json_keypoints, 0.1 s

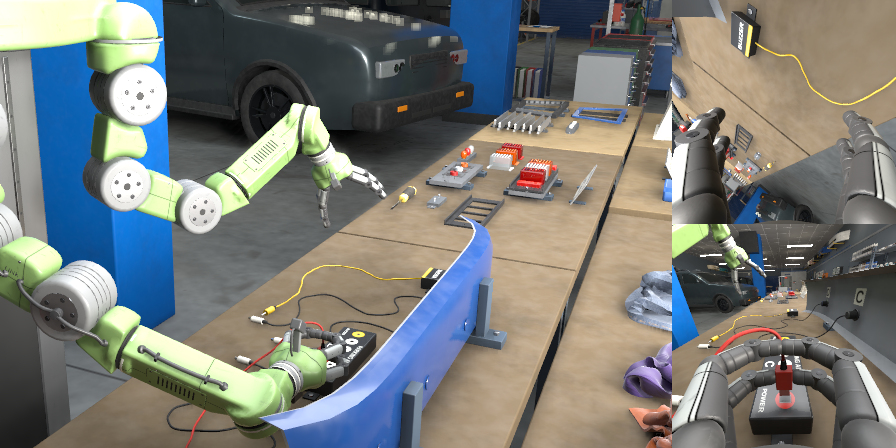R 514 149 85, 0 100 -5, 100 0 -1, 0, tips 19 -6 129, 18 3 129, -18 14 129, -18 -15 130. L 351 664 178, 28 50 -82, -80 -35 -49, 126, tips 18 74 147, 18 -74 147, -18 -74 147, -18 74 147. Base. Camera 1010 -989 705, -37 88 -31, 92 40 2
{"right": {"points": [514.7, 29.3, 90.8, 504.4, 149.2, 85.4, 524.4, 149.2, 85.2], "thumb": [18.7, -6.2, 128.6], "index": [18.4, 2.7, 128.6], "middle": [-18.4, 14.1, 129.2], "ring": [-18.4, -15.0, 129.8]}, "left": {"points": [316.7, 604.5, 276.5, 292.5, 638.5, 142.3, 409.2, 689.8, 213.9], "thumb": [18.4, 74.0, 146.6], "index": [18.4, -74.1, 146.5], "middle": [-18.4, -74.1, 146.5], "ring": [-18.4, 74.1, 146.5]}, "base": [0.0, 0.0, 0.000]}

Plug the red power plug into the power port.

{"right": {"points": [514.0, 29.2, 86.9, 504.9, 149.1, 80.4, 524.9, 148.9, 80.2], "thumb": [18.5, 14.6, 111.5], "index": [18.4, -27.7, 99.3], "middle": [-18.4, -18.9, 101.8], "ring": [-18.4, 18.2, 101.2]}, "left": {"points": [317.0, 604.8, 276.2, 292.8, 638.7, 142.0, 409.4, 690.0, 213.6]}}
